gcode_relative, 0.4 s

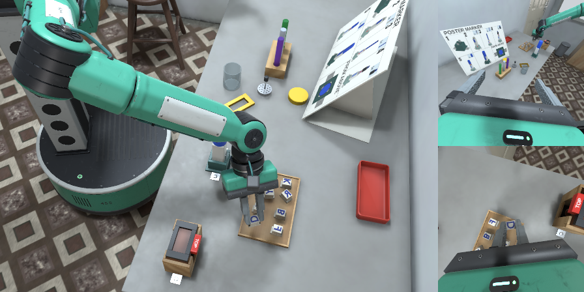R 491 -728 84, 9 -49 -87, -99 -16 -1, 20. L 550 97 365, 22 -87 -45, -97 -23 -4, 110. Base. Camera 362 -1108 931, 7 56 -83, 99 -11 1

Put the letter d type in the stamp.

T1 G91 G1 X-69.9 Y-6.6 Z51.4 A-0.2 B-0.2 C-12.8 S8.9
